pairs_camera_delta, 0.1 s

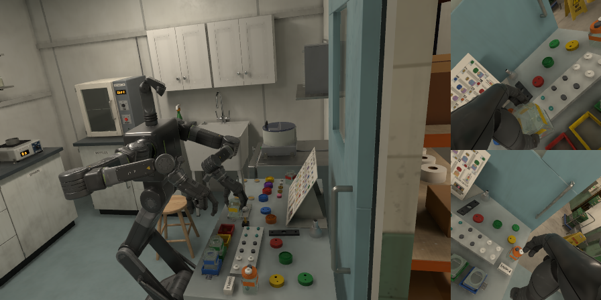R -84 222 1145, 10 94 32, 97 -3 -23, 68, tips 15 5 124, 24 88 125, 6 88 125, -10 40 66, -22 39 59. L 47 256 1453, 10 94 32, -93 -3 38, 49, tips 15 -12 124, 24 -76 126, 6 -76 126, -10 -43 56, -22 -42 51. Base. Camera 867, -10 -94 -32

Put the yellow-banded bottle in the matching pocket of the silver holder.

R: position x=+0 y=+0 z=+0 grip=+1 thumb thumb_x=+0 thumb_y=+0 thumb_z=+0 index index_x=+0 index_y=+0 index_z=+0 middle middle_x=+0 middle_y=+0 middle_z=+0 ring ring_x=+0 ring_y=+0 ring_z=+0 little little_x=+0 little_y=+0 little_z=+0 | L: position x=-48 y=+31 z=-32 rotation rx=-0.5 ry=-5.2 rz=-1.8 grip=-15 thumb thumb_x=+0 thumb_y=-15 thumb_z=-2 index index_x=-1 index_y=+7 index_z=-1 middle middle_x=+1 middle_y=+9 middle_z=-2 ring ring_x=+0 ring_y=+0 ring_z=+0 little little_x=+0 little_y=+0 little_z=+0 | base forward=+0 left=+0 turn_left=+0.0
